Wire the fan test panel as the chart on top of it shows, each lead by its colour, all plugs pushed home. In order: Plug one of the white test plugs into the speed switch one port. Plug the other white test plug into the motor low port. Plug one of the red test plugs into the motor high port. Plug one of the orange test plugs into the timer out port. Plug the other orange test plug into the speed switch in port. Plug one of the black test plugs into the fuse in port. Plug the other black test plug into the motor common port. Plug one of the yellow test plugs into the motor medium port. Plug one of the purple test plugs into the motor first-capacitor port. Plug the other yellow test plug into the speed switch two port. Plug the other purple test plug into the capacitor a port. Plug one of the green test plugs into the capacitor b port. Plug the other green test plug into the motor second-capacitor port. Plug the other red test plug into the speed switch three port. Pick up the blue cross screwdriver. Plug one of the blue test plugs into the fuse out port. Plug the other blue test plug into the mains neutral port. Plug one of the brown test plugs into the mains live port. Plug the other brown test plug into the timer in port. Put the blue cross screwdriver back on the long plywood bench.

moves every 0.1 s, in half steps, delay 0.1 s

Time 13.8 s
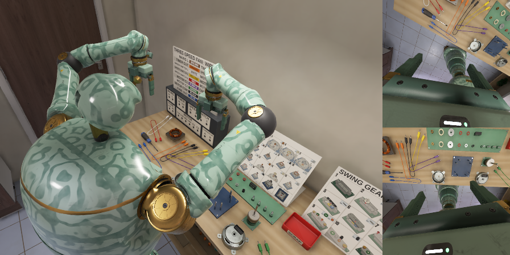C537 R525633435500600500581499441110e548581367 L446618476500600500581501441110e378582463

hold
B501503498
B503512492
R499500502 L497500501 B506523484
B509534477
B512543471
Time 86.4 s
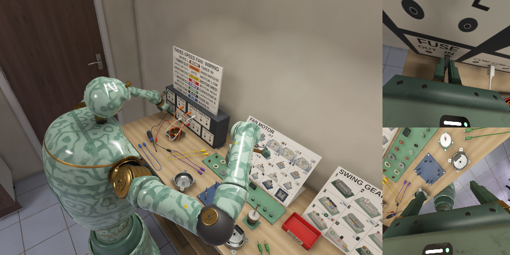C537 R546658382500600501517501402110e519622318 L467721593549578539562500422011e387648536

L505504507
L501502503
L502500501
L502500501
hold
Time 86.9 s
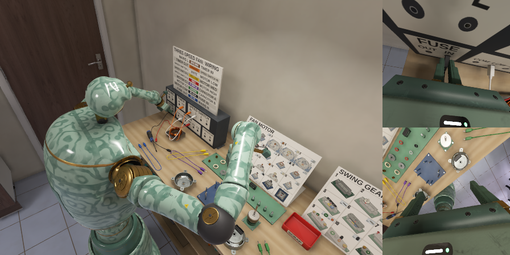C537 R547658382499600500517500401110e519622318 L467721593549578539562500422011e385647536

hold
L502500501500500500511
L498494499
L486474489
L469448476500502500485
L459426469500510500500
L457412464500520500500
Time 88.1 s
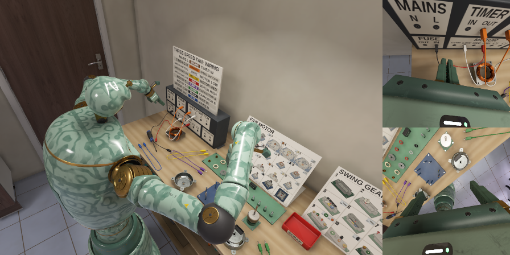C537 R547658382499600500517500401110e519621318 L456696574558577526539501408004e359638532

L512516384500538500500
L512518382500538500500
L512518382498538499500
L513518380498538499500e505500503
L515518381498538499500e517498506
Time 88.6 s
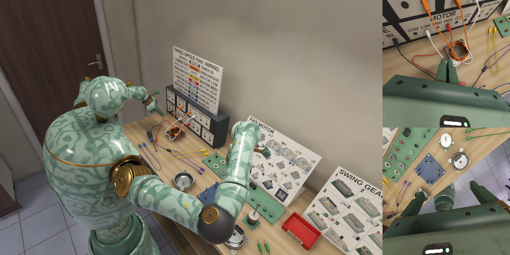C537 R547658382499600500517500401110e519621318 L460699543564577504506501400004e355640531

L514520383499538502500e524498509
L511526385499538502500
L512538392498538499500
L515552400498536499500
L524558418498532499500
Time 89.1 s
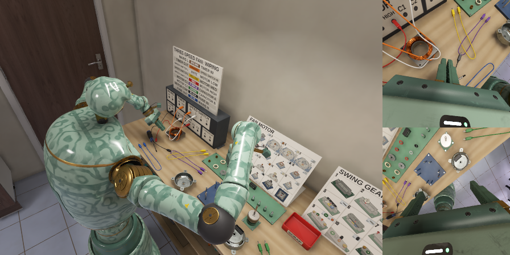C537 R547658382499600500517500401110e519622318 L464706512561577482471501404004e362641533

L530556437498526499519
L530540461500514500500
L523522480
L513510491
L506506496
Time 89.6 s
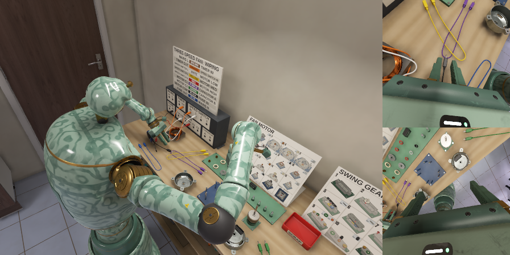C537 R547658382499600500517500401110e519622318 L471719498557577470454500411023e378646536

hold
hold
hold
L498532499500494500500
L497564496500486500500
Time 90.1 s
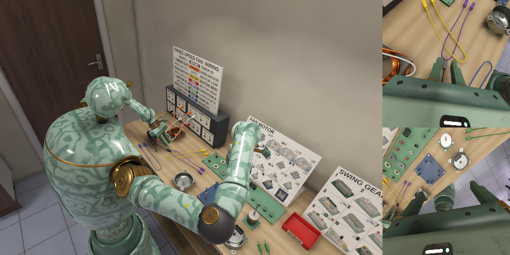C537 R547658382499600500517500401110e519622318 L472720497557577471454500411023e379647536

L497560496
L501538498
L500520500500498500500
hold
hold
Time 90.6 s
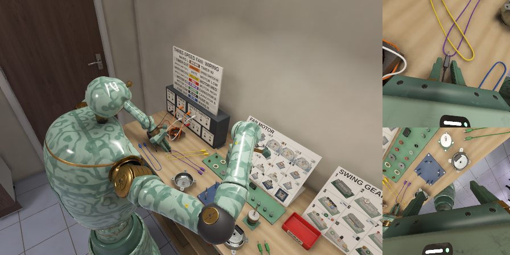C537 R547658382499600500517500401110e519622318 L472731497559577474460500408023e381655535

L497506501500500500500
hold
L497506501499500502478
hold
hold
hold
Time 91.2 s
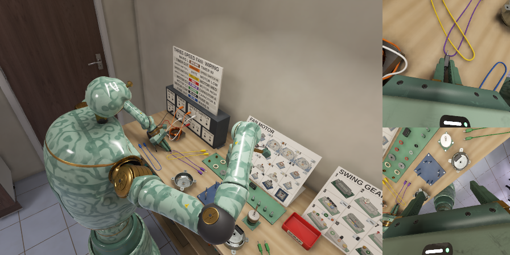C537 R547658382499600500517500401110e519622318 L472731497559576474460500408011e380655535

L496500498
L494478499
L490448502500496500500
L487422505500488500500e468460502
L483406507500478500500
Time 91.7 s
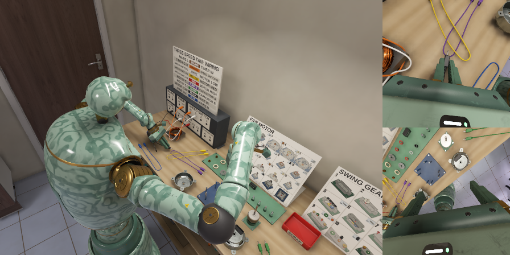C537 R547658382499600500517500401110e519622318 L470724497560577476462500407011e378652535

L482400514500474500500
L479402521500474500500
L475408534500474500500
L470414548500472500500
L466424561499472502500
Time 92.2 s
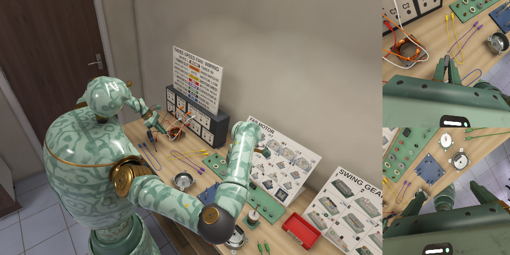C537 R547658382499600500517500401110e519621318 L464698504564576491486500401011e364642534

L464434571499472502500
L466450586500472500500
L467468595500472500500
L474490601500472500500
L480510601500470500500
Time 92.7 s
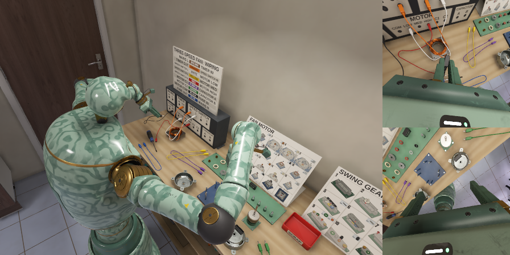C537 R547658382499600500517500401110e519622318 L455684526564577507512499401011e349639528

L485526601502470501500
L487536600502472501500
L494546595502472501500
L505556587501470498500
L521568572501470498500e550502522
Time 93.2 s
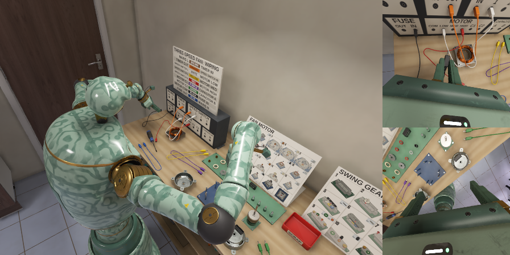C537 R547658382499600500517500401110e519621318 L452694553559577524538500408011e348641528

L532576558502472501500
L545576548502472501500
L553576541500474500500
L556560536500482500500
L555542533501490498500
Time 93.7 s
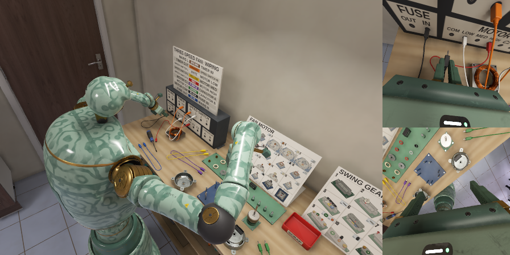C537 R547658382499600500517500401110e519621318 L463714568551577538560500420011e367644534

L542522527
L527506517
L515500510
L509498504
hold
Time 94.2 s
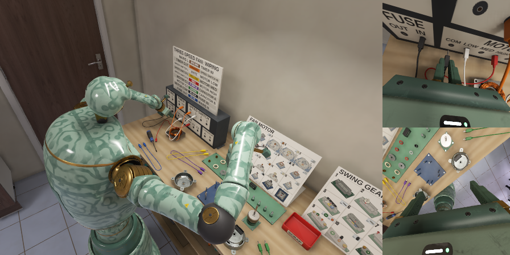C537 R547658382499600500517500401110e519621318 L472719574550577540562500422011e379648536

hold
hold
L512510503
L523518507
L524512509e531502500
L519502511e522496500
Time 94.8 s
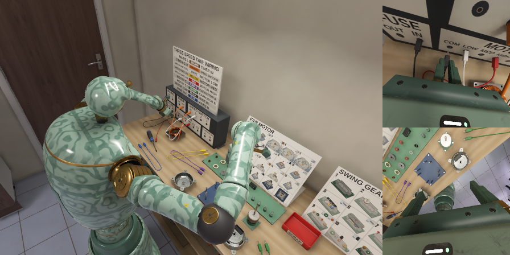C537 R547658382499600500517500401110e519621318 L474720575551577540562500422011e383649536

L514496511e522498500
L514498511
L511498510
L506498505
hold
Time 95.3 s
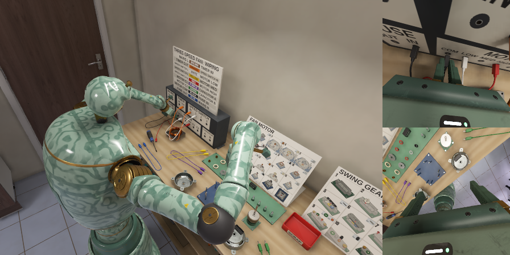C537 R546658382500600500517500401110e519621318 L478721577550577539562500422011e388648535

hold
L511500510
L515502514
L517504515
L514504511
hold
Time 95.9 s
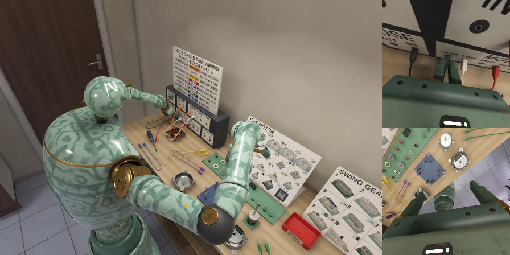C537 R546658382500600500517501402110e519621318 L479721578550577539562500422011e390649535

hold
L505502507
L501500503
L500498500
L502498501500500500500
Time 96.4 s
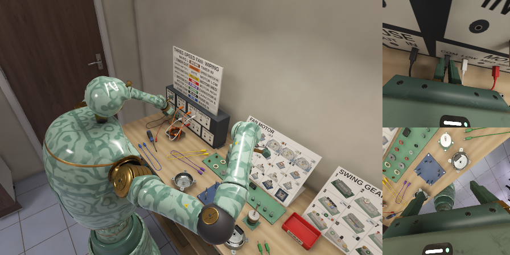C537 R547658382499600500517500401110e519621318 L479721578550577540562500422011e389649535

hold
hold
L502498501501500498511
hold
L498500499
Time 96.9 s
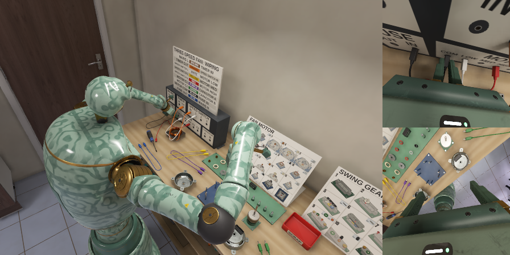C537 R547658382499600500517500401110e519621318 L479721578550577540562500422022e389648535

hold
L495496497
L486476489
L473452478500500500485
L465428472500504500500
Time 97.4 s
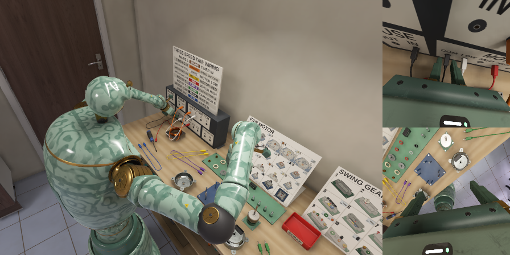C537 R547658382499600500517500401110e519621318 L478719577550577540562500422022e387648536

L462414468500508500500
L469408463500512500500
L481412456499514502500e458460495
L509432435499514502500e486468498
L533456418500514500500
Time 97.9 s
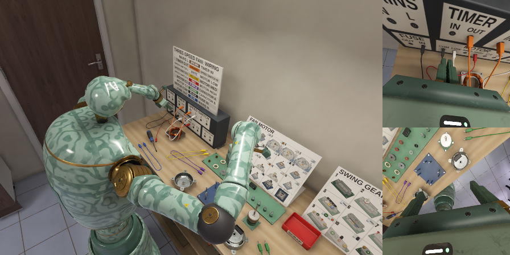C537 R547658382499600500517500401110e519621318 L470697568553577536556500417004e371638535

L551478412500514500500
L560492411500514500500
L561500410499514502500
L561500410500514500500e564488500
L561500410500514500500
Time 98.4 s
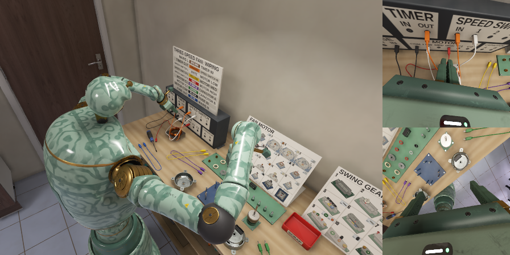C537 R547658382499600500517500401110e519621318 L483691545557577529545500411004e381636536

L560502411500514500500
L560512411500514500500
L559520413498514499500
L558532417498514499500
L556540420501514498500e576520476
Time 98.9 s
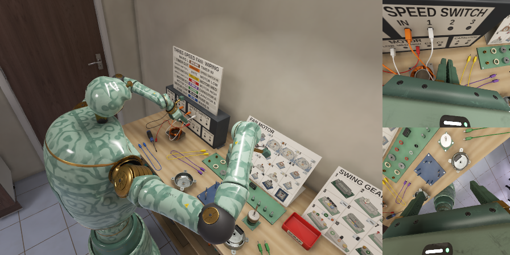C537 R547658382499600500517500401110e519621318 L500694520560577521533500406004e401636533

L553546421501514498500
L552552423500514500500
L553554428500514500500
L553554430498514499500
L555552445499512497500
